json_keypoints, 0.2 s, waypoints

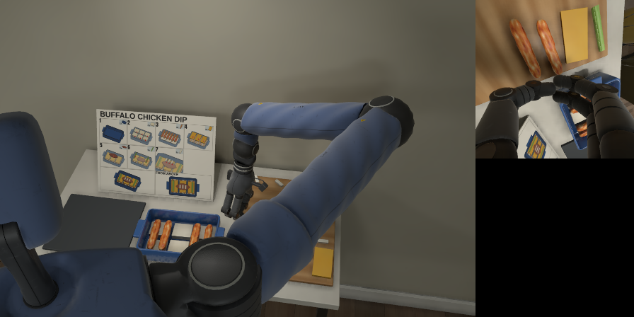R 655 -434 82, -15 15 -98, -66 72 21, 0, tips 0 -10 159, 15 7 160, -15 7 160. Camera -334 -163 1332, 69 -19 -70, -28 -96 -2
{"arm": {"points": [672.3, -452.5, 198.9, 661.4, -441.3, 79.5, 648.2, -426.9, 83.8], "thumb": [0.0, -9.7, 158.6], "index": [15.2, 6.6, 160.1], "middle": [-15.2, 7.0, 160.1]}}

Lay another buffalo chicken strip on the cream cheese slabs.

{"arm": {"points": [674.3, -466.0, 198.6, 663.3, -456.8, 79.0, 648.7, -443.8, 83.1], "thumb": [0.0, -10.7, 157.6], "index": [15.2, 6.6, 159.1], "middle": [-15.2, 8.0, 159.1]}}
